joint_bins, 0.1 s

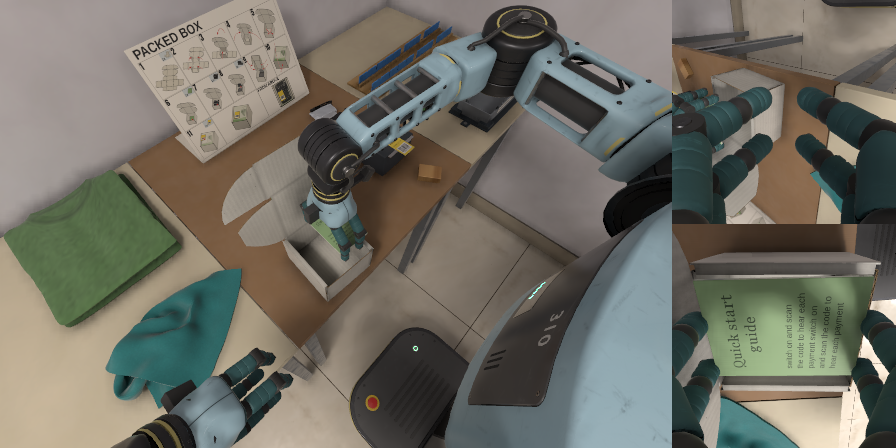R joints 92 20 -98 100 -90 82 84, 426 -10 133, 2 0 -100, -100 8 -2, 95, tips 19 -56 131, 19 55 132, -19 56 132, -19 -55 131. L joints 97 106 -99 137 -58 71 114, 298 237 201, 0 -63 -77, 0 77 -63, 15, tips 19 16 131, 19 -15 131, -19 -16 131, -19 16 131. Torso joints 697. Base. Camera 209 185 654, 37 -35 -86, -72 -70 -2

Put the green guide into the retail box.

124 123 125 123 124 125 130 182 128 128 128 128 128 128 128 128 128 128 128 128 128 128 128 128 128 128 128 35 128 128 128 128 128 128 128 128 128 128 128 128 128 128 128 128
